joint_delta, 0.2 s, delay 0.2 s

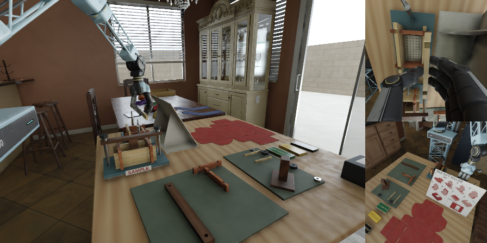R joints -43 44 0 90 -3 44 46, 609 508 188, 5 -1 -100, 100 0 5, 8, tips 0 -17 176, 30 14 178, 0 14 178, -30 15 178. Torso joints 529. Base. Camera 411 -574 439, 37 88 -29, 92 -40 -4

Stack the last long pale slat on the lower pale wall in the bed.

R477555494482500456527492t500508497i500496499m500497499r500496498 B500500500
